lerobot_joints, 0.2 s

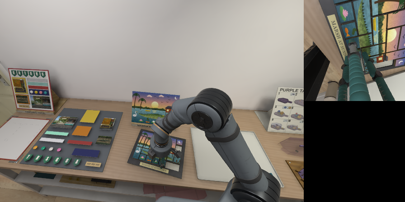R joints 43 -101 36 117 -8 31 -61, 353 173 35, 0 -1 -100, 93 36 0, 47. Torso joints 776. Base. Camera 23 178 776, 73 8 -67, 11 -99 0
{"j1.pos": 43.2, "j2.pos": -100.9, "j3.pos": 36.4, "j4.pos": 117.2, "j5.pos": -8.4, "j6.pos": 30.8, "j7.pos": -60.6, "grip.pos": 36, "t1.pos": 776.0, "forward.pos": 0.0, "left.pos": 0.0, "turn_left.pos": 0.0}

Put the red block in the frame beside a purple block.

{"j1.pos": 43.1, "j2.pos": -100.8, "j3.pos": 35.9, "j4.pos": 117.3, "j5.pos": -8.6, "j6.pos": 31.3, "j7.pos": -60.7, "grip.pos": 43, "t1.pos": 776.1, "forward.pos": 0.0, "left.pos": 0.0, "turn_left.pos": 0.0}
